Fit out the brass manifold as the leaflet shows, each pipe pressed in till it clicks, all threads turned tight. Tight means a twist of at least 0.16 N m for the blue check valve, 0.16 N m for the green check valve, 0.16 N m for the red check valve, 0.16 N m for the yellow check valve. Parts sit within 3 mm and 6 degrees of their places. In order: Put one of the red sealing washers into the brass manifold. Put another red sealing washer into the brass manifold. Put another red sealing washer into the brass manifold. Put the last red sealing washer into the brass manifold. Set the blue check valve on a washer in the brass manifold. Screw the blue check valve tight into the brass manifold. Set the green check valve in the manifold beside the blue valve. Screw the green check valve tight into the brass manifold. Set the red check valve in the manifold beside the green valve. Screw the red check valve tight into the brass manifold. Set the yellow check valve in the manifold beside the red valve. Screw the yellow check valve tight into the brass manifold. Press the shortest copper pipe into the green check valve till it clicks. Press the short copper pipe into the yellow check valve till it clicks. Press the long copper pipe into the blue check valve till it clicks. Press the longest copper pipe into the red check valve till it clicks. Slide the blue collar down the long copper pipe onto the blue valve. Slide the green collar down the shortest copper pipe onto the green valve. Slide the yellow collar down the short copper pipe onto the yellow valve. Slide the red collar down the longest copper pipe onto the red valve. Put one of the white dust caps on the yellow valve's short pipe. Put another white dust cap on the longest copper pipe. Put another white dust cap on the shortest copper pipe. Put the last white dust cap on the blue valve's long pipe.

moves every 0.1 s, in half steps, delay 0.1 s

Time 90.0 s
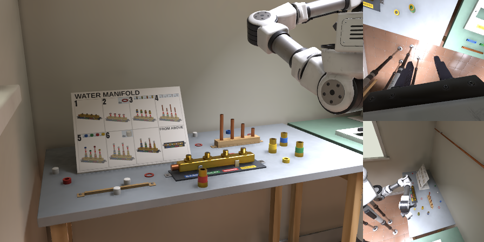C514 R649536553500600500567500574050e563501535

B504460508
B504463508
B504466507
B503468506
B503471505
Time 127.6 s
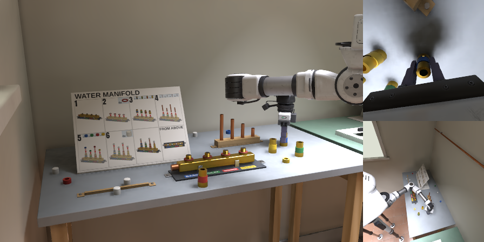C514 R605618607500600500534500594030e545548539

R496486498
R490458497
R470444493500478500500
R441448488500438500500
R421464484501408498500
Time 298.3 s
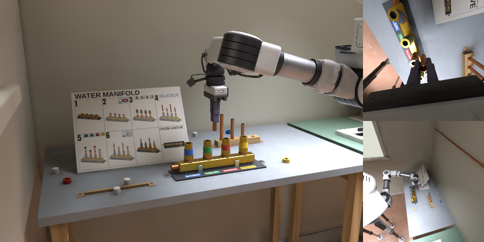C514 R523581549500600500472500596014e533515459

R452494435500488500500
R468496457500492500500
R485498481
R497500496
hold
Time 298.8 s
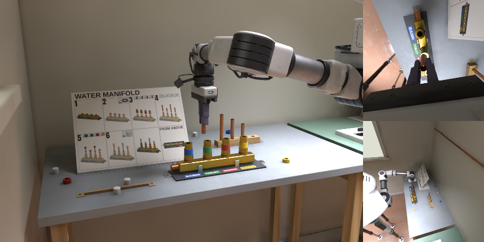C514 R516580539500600500466500594014e536515451

hold
R512514504
R520530508
R519532507
R509526505
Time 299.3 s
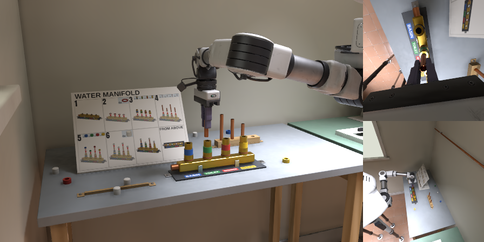C514 R519584540500600500466500594014e536517452

R502520501
R500518500
R500520500
R500522500
R500520500
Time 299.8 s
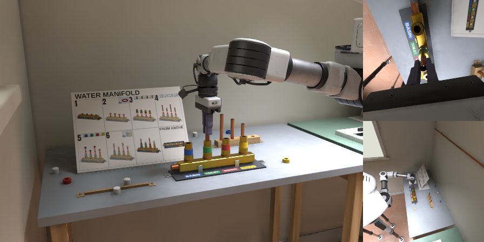C514 R519590540500600500466500594014e535520452

R500518500
R500516500
R500518500
hold
hold
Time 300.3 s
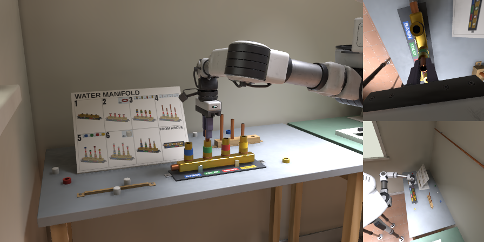C514 R519592541500600500466500594014e534521452

R500506500
R500498500
R500496500
hold
hold
R500496500500498500518
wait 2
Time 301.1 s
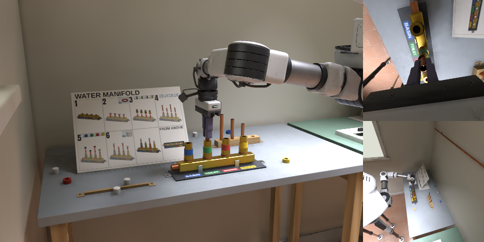C514 R519592541500600500466500594014e534520452

hold
hold
hold
hold
hold
R500484500
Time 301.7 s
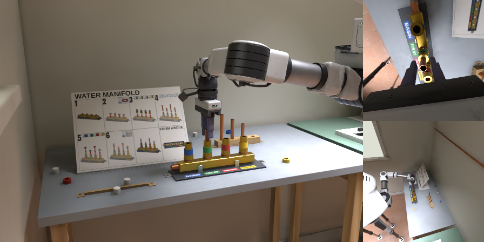C514 R519591541500600500465500594032e535520452

R502454501
R512438520500502500500
R532444552500504500500
R547464580500506500500
R555488594500506500500
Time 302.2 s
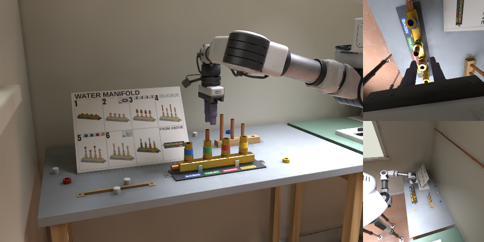C514 R523580548500600500467500594032e535515456

R556502596500506500500
R557508599500506500500
R557510599500506500500
R559512600500506500500
R557510599500506500500
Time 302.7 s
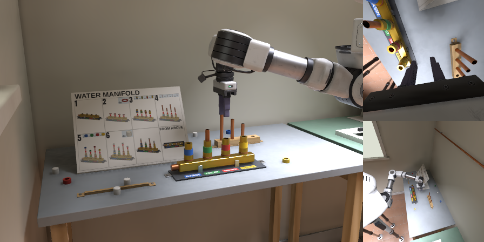C514 R540581576500600499473501596032e530514487

R557510599502508501500
R557510599502508501500
R558512597501506498500
R558516597501506498500
R555526595502506501500
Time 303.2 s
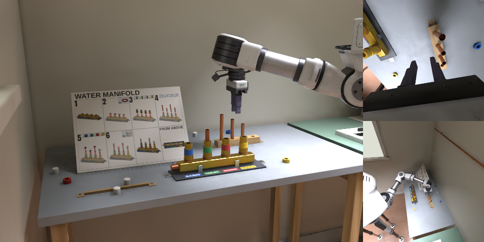C514 R553583600501600499478501598032e533517509

R547534580502506501500
R532544557
R516538531502504501500
R505520512
hold
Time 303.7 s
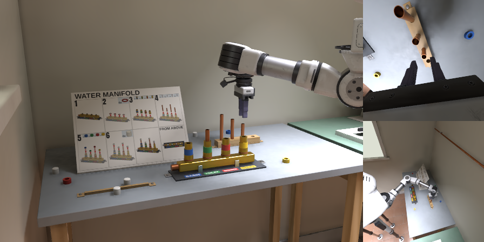C514 R562593616500600500483500599032e539523529

hold
hold
hold
R500522500
R500544500
R500554500
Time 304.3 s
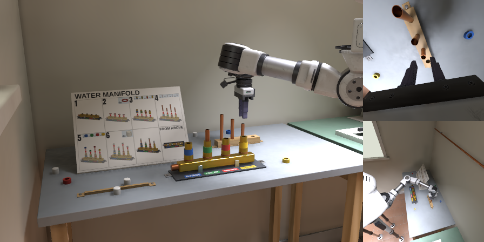C514 R562594616499600500483500599032e539524529

R499548502
R500542500
R502538501
R500536500
R500534500
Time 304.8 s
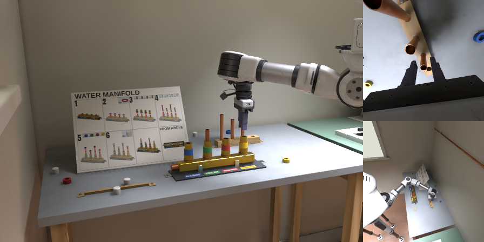C514 R562607616500600500483500599032e539531530

R500520500
R500506500
R500500500
hold
R500500500498500499468
hold
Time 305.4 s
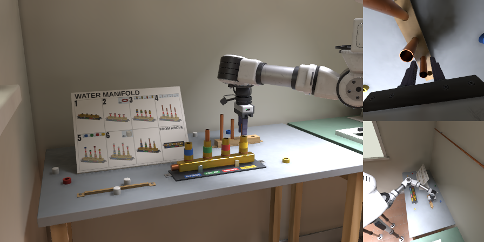C514 R562611616500600500483500599032e539533530

hold
hold
hold
hold
hold
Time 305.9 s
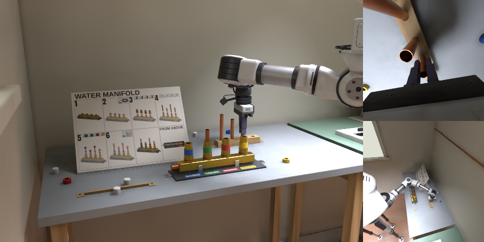C514 R562611616500600499483501599014e539533531

hold
R500496500
R500478500
R500454500
R498438495
R497432485
R491432460
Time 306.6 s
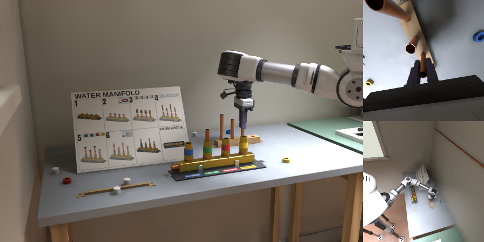C514 R562601615500600500483500599014e538527528

R485436432
R481446414
R480456407
R479464404
R480466402
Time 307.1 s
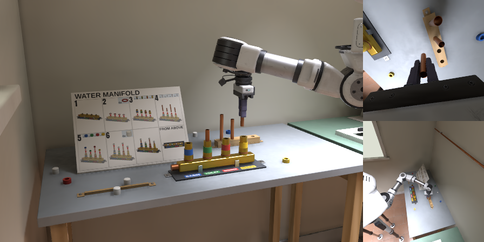C514 R558586595500600500483500599014e532517506

R479464401500500500500
R479464401
R479466404
R479468404
R479474401
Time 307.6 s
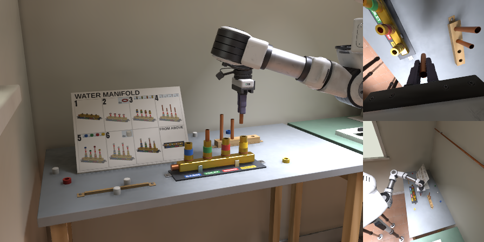C514 R553577570500600501483499599014e531511479

R479482404
R484506427
R490524454
R497522480
R498510495
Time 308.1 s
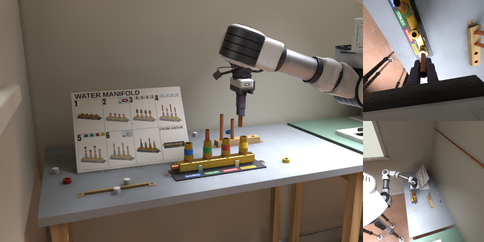C514 R549577551500600500483500599014e534512462

hold
hold
R512514504
R522530505
R519532503
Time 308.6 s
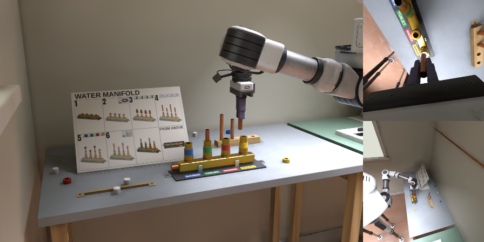C514 R550580551500600500483500599014e533513463

R508526502e497502505
R504520502
R502518501
R500520500
R500520500
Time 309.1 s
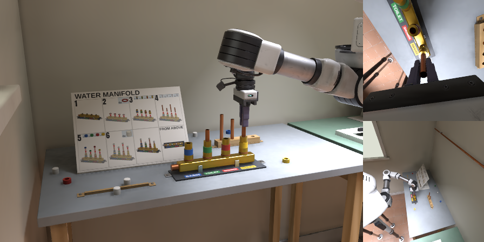C514 R552586552500600500483500599014e532515464

R500520500
R500518500
R500516500
R500516500
R500518500
